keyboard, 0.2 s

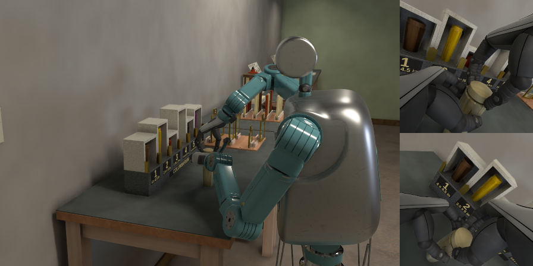R 39 472 1588, 0 100 0, -97 0 25, 35, tips 14 22 124, 21 71 125, 4 72 125. L 37 514 1588, 30 38 87, 95 0 -32, 38, tips 16 -19 124, 22 -72 126, 4 -72 125. Base. Camera 612, 0 25 97, 100 -1 0

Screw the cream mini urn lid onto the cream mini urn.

R> a1 w1 e21 x15 L> x15
